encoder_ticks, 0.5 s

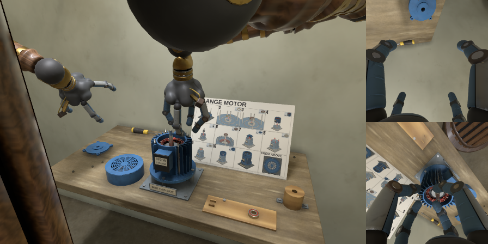R joints 36 93 -104 131 73 -76 8, 519 -54 251, 17 4 -98, -1 100 3, 47, tips 0 -33 179, 33 0 179, 0 33 179, -33 0 179. L joints 75 101 -127 146 6 -76 54, 580 413 288, 77 27 -57, -54 75 -38, 190, tips 0 105 179, 105 0 179, 1 -104 179, -105 0 179. Torso joints 412. Base. Camera -138 -316 569, 85 35 -39, 37 -93 -2
2458,3110,866,3543,2875,1178,2135,47,0,-33,179,33,0,179,0,33,179,-33,0,179,2903,3200,599,3710,2116,1184,2664,190,0,105,179,105,0,179,1,-104,179,-105,0,179,412,0,0,2048

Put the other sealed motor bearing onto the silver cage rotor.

2678,3085,657,3653,2586,1287,2115,47,0,-34,179,34,0,179,0,33,179,-33,0,179,2903,3196,595,3705,2112,1185,2664,190,0,105,179,105,0,179,1,-104,179,-106,0,179,415,0,0,2048
